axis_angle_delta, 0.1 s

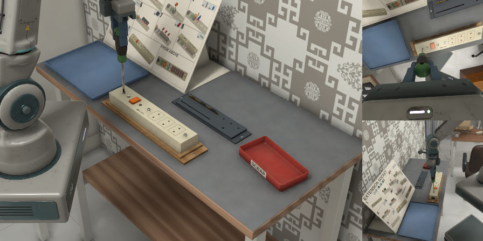R 252 355 223, -1 -2 -100, 52 -85 1, 31. Base. Camera 434 -976 951, -1 80 -60, 100 1 -1

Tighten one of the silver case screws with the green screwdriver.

position: 0.0 0.0 0.0; rotation: 0.47 -0.75 0.46 0.5; gripper: 2.2
base: 0.0 0.0 0.0
